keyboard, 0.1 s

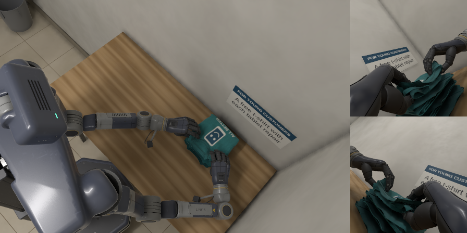R 289 1287 363, -3 57 82, -2 -82 57, 3, tips 17 42 122, 22 60 126, 5 60 125, -13 56 122, -28 55 109. L 216 1286 450, 82 56 -15, -55 83 10, 3, tips 16 -40 123, 21 -59 125, 4 -58 125, -13 -53 121, -27 -55 109. Base. Camera 2163, 9 92 39, 100 -10 0

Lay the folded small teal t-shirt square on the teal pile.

R> x3 L> d1 r1 x3 thumb -1 8 5 index 0 -5 3 middle 0 -2 1 ring 0 -2 0 little -1 -2 0
